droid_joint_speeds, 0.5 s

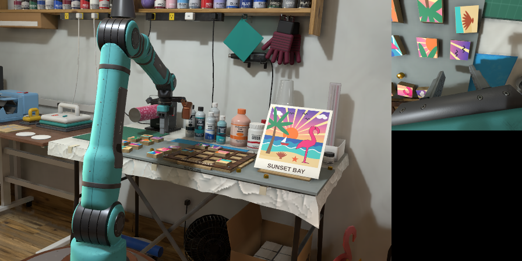R joints -40 8 105 0 67 87, 564 417 77, 0 0 -100, 74 68 0, 58. Camera -438 -1140 440, 59 78 -19, 80 -60 5

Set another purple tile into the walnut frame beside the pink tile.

[-0.05, 0.05, -0.01, 0.00, -0.03, 0.34, 0.47]
